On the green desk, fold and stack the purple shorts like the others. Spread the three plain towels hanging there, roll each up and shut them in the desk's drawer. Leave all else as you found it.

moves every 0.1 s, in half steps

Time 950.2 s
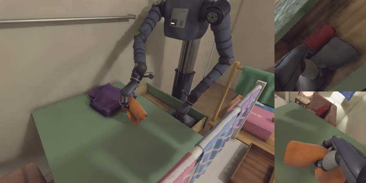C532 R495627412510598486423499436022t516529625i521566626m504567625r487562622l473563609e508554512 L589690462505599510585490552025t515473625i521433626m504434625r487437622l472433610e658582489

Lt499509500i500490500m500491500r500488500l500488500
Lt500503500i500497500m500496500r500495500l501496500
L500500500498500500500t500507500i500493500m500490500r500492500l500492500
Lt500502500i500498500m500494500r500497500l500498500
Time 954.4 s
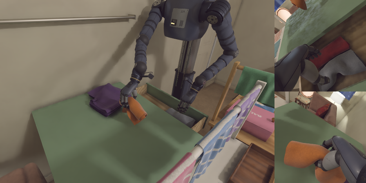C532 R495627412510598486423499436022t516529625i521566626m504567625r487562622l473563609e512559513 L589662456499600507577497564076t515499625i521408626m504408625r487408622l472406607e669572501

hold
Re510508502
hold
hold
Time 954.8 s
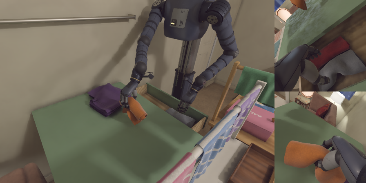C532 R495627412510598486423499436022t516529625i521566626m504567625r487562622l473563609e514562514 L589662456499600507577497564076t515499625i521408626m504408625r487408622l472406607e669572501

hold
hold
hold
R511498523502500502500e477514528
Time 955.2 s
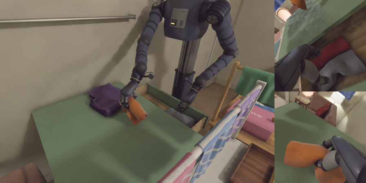C532 R495626412510599486423498436022t516529625i521566626m504567625r487562622l473563609e514561514 L589662456499600507577497564076t515499625i521408626m504408625r487408622l472406607e669572501

R522498548e456526549
R525502559504500501500e453518553
R526502557506500499500e455506543
R527502553e466510541
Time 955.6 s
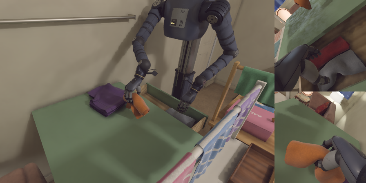C532 R500626425508599488423499436022t516529625i521566626m504567625r487562622l473563609e505565524 L589662457499600507577497564076t515499625i521408626m504408625r487408622l472406607e669572501

R527502551504500501500e478518542
R529504552e486520542
R527504551504500501500
R525504551504500501500
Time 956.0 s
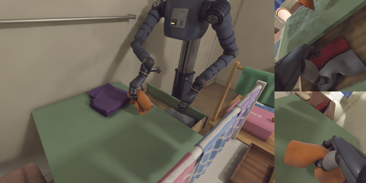C532 R507627436507599491423499436022t516529625i521566626m504567625r487562622l473563609e501569534 L589662456499600507577497564076t515499625i521408626m504408625r487408622l472406607e669572501

R522506546
R514504528502500500500
hold
hold
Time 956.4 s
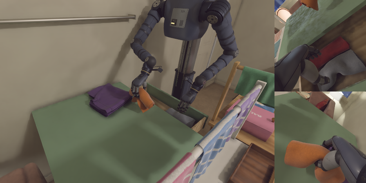C532 R509628441507599491423500436022t516529625i521566626m504567625r487562622l473563609e501572539 L589662457499600507577497564076t515499625i521408626m504408625r487408622l472406607e669572501

hold
R500498500
hold
hold
Re517516506
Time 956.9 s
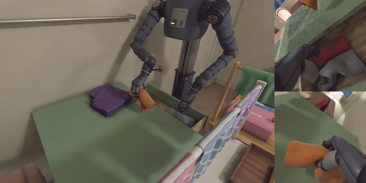C532 R509628441507599492423500436022t516529625i521566626m504567625r487562622l473563609e501572539 L589662457499600507577497564076t515499625i521408626m504408625r487408622l472406607e669572501

Re540534513
Re554540514
R502500500e558538513
Re561534510
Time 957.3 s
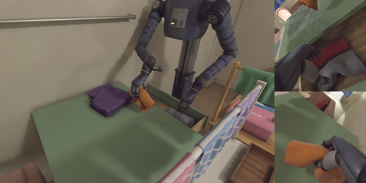C532 R509628441507599492423500436022t516529625i521566626m504567625r487562622l473563609e511580542 L589662457499600507577497564076t515499625i521408626m504408625r487408622l472406607e669572501

R500500500e564528506
Re567524503
Re567520501
Re547514501
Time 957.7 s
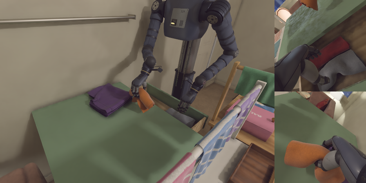C532 R509628441507599492423500436022t516529625i521566626m504567625r487562622l473563609e526585542 L589662456499600507577497564076t515499625i521408626m504408625r487408622l472406607e669572501

hold
hold
hold
hold
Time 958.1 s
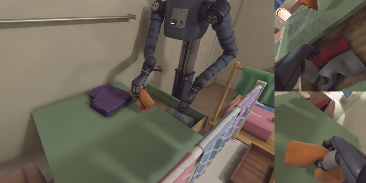C532 R509628441507599492423500436022t516529625i521566626m504567625r487562622l473563609e528586542 L589662456499600507577497564076t515499625i521408626m504408625r487408622l472406607e669572501

hold
hold
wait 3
R527500525502500502500e486504524
R554502549501500504500e475508546
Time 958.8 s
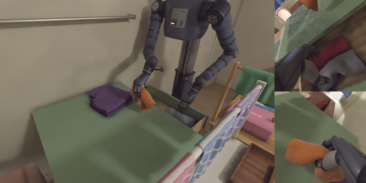C532 R513628445505600492423499436022t516529625i521566626m504567625r487562622l473563609e527586544 L589662456499600507577497564076t515499625i521408626m504408625r487408622l472406607e669572501

R558504558501500504500e491512549
R553504555503500505500e511516543
R546506550e518514539
R539506544
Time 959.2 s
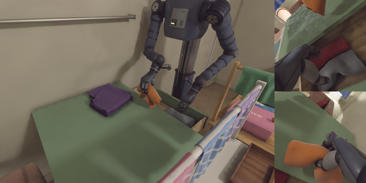C532 R524629457502600493423497436022t516529625i521566626m504567625r487561622l473563609e527589555 L589662457499600507577497564076t515499625i521408626m504408625r487408622l472406607e669572501

R535506543500500502500
R529508544
R523510542502500502500
R518508537
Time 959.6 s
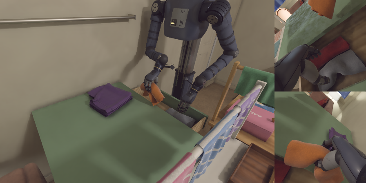C532 R530631466500600493423496436022t516529625i521566626m504567625r487561622l473563609e531591563 L589662457499600507577497564076t515499625i521408626m504408625r487408622l472406607e669572501

R510504521
R503502507
hold
hold
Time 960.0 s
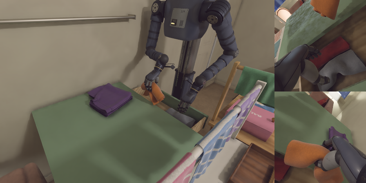C532 R531631468501600493423496436022t516529625i521566626m504567625r487561622l473563609e532592566 L589662456499600507577497564076t515499625i521408626m504408625r487408622l472406607e669572501

hold
hold
Re526504504
Re552508508
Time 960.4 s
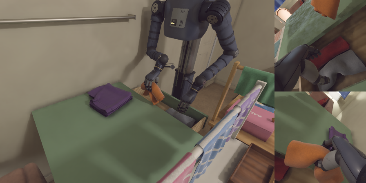C532 R531631468501600494423496436022t516529625i521566626m504567625r487561622l473563609e534592566 L589662456499600507577497564076t515499625i521408626m504408625r487408622l472406607e669572501

Re557506509
hold
hold
Re508500502
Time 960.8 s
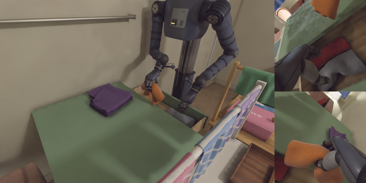C532 R531631468501600493423496436022t516529625i521566626m504567625r487561622l473563609e541593567 L589662457499600507577497564076t515499625i521408626m504408625r487408622l472406607e669572501

hold
hold
hold
hold
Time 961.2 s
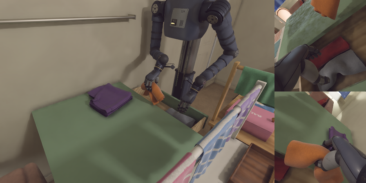C532 R531631468501600493423496436022t516529625i521566626m504567625r487561622l473563609e542593567 L589662456499600507577497564076t515499625i521408626m504408625r487408622l472406607e669572501

hold
R520504519500502502500
R539508538502502502500
R541514544502502502500
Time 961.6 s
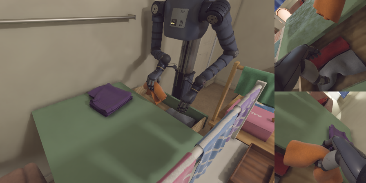C532 R536633473499600494422496437022t516529625i521566626m504567625r487561622l473563609e545593571 L589662456499600507577497564076t515499625i521408626m504408625r487408622l472406607e669572501

R535520543501504504500
R523526534
R512530527502502502500
R503536523502504502500e498500516
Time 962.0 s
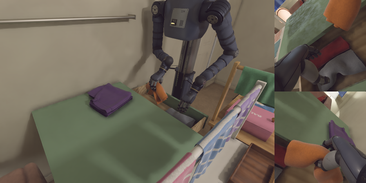C532 R541639480497600495421494439022t516529625i521566626m504567625r487561622l473563609e549592578 L589662456499600507577497564076t515499625i521408626m504408625r487408622l472406607e669572501

R497542520502504502500
R492550519
R489558522500502502500
R484566523500504502500
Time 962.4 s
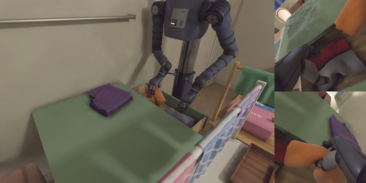C532 R539651485495600495420493441022t515529625i521566626m504567625r487561622l473563609e548592581 L589662456499600507577497564076t515499625i521408626m504408625r487408622l472406607e669572501

R485566521502504502500
R491542512
R497512503
hold
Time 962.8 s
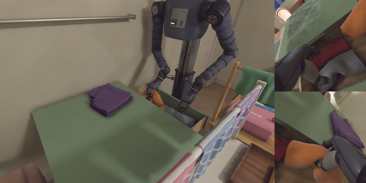C532 R537658487494600496419493442022t515529625i521566626m504567625r487561622l473563609e548592582 L589662456499600507577497564076t515499625i521408626m504408625r487408622l472406607e669572501

hold
hold
R489512514e486498509
R480526526
